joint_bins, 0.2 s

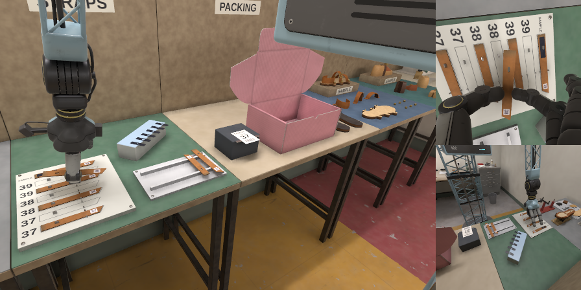R joints -32 71 -5 95 45 3 6, 690 318 66, 21 7 -97, 92 -36 18, 12, tips 0 -19 158, 30 110 167, 0 16 160, -30 111 168. Torso joints 786. Base. Camera 12 442 496, 64 -60 -49, -66 -75 5

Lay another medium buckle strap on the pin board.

110 138 107 109 106 158 144 13 128 128 128 128 128 128 128 128 128 128 128 128 127 128 128 128
